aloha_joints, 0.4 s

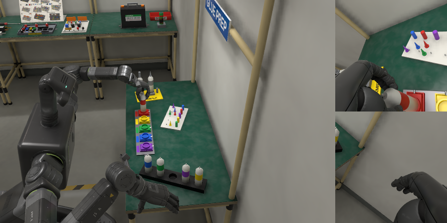R joints 128 81 -88 115 89 -83 29, 450 -367 1023, 0 0 -100, 100 9 0, 96, tips 15 -12 123, 21 106 124, 4 106 125, -13 107 122, -28 104 102. L joints 136 96 -119 115 60 -76 54, 433 513 874, -1 0 -100, -84 -54 1, 26, tips 16 -25 124, 23 -65 125, 6 -67 125, -10 -43 56, -22 -41 51. Torso joints 178. Base. Camera 418 -1005 1898, 8 80 -60, 99 -11 0
[2.370, 1.675, -2.081, 2.002, 1.050, -1.323, 0.947, 0.27, 0.016, -0.025, 0.124, 0.023, -0.065, 0.125, 0.006, -0.067, 0.125, -0.010, -0.043, 0.056, -0.022, -0.041, 0.051, 2.238, 1.412, -1.533, 2.001, 1.550, -1.452, 0.512, 1.00, 0.015, -0.012, 0.123, 0.021, 0.106, 0.124, 0.004, 0.106, 0.125, -0.013, 0.107, 0.122, -0.028, 0.104, 0.102, 0.178, 0.000, 0.000, 0.000]

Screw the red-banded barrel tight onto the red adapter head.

[2.316, 1.733, -2.004, 1.779, 1.621, -1.089, -0.195, 0.11, 0.016, -0.046, 0.118, 0.022, -0.055, 0.122, 0.006, -0.056, 0.121, -0.011, -0.042, 0.056, -0.021, -0.041, 0.051, 2.237, 1.411, -1.534, 2.002, 1.549, -1.451, 0.513, 1.00, 0.015, -0.012, 0.123, 0.021, 0.106, 0.124, 0.004, 0.106, 0.125, -0.013, 0.107, 0.122, -0.028, 0.104, 0.102, 0.179, 0.000, 0.000, 0.000]
